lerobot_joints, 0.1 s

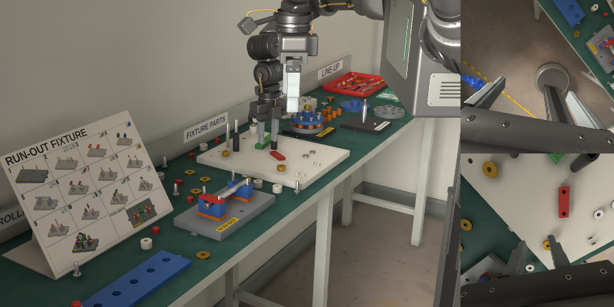R joints 81 58 -112 111 -63 -15 18, 411 -392 93, 1 0 -100, -84 -55 -1, 38. L joints 145 47 -124 128 -76 33 164, 400 329 442, 0 0 -100, 0 -100 0, 110. Torso joints 886. Base. Camera 486 1482 781, 2 -93 -37, -100 -2 0
{"right_j1.pos": 80.9, "right_j2.pos": 57.8, "right_j3.pos": -112.1, "right_j4.pos": 111.2, "right_j5.pos": -63.1, "right_j6.pos": -15.0, "right_j7.pos": 17.6, "right_grip.pos": 35, "left_j1.pos": 144.7, "left_j2.pos": 47.1, "left_j3.pos": -124.0, "left_j4.pos": 128.3, "left_j5.pos": -75.6, "left_j6.pos": 32.9, "left_j7.pos": 164.4, "left_grip.pos": 100, "t1.pos": 886.1, "forward.pos": 0.0, "left.pos": 0.0, "turn_left.pos": 0.0}

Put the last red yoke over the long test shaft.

{"right_j1.pos": 81.1, "right_j2.pos": 64.4, "right_j3.pos": -115.3, "right_j4.pos": 109.7, "right_j5.pos": -59.3, "right_j6.pos": -14.1, "right_j7.pos": 12.6, "right_grip.pos": 35, "left_j1.pos": 144.7, "left_j2.pos": 47.1, "left_j3.pos": -124.0, "left_j4.pos": 128.2, "left_j5.pos": -75.6, "left_j6.pos": 32.9, "left_j7.pos": 164.3, "left_grip.pos": 100, "t1.pos": 885.9, "forward.pos": 0.0, "left.pos": 0.0, "turn_left.pos": 0.0}
